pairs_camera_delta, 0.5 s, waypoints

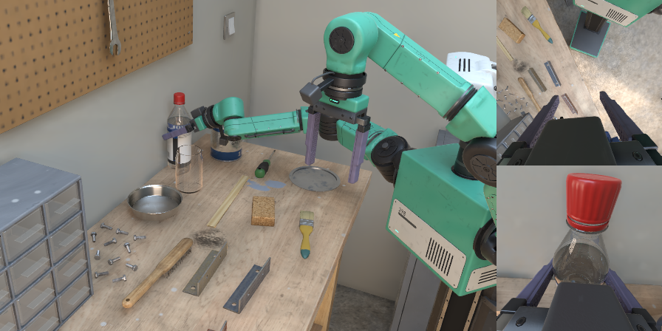R -234 -108 1623, -82 24 52, 40 -41 82, 80. L 146 1 903, -5 88 47, 74 35 -57, 80. Camera 799, 6 -88 -47

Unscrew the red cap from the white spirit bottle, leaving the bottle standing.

R: position x=+1 y=+0 z=+0 rotation rx=+0.1 ry=+0.0 rz=+0.1 grip=-19 | L: position x=+0 y=+0 z=+0
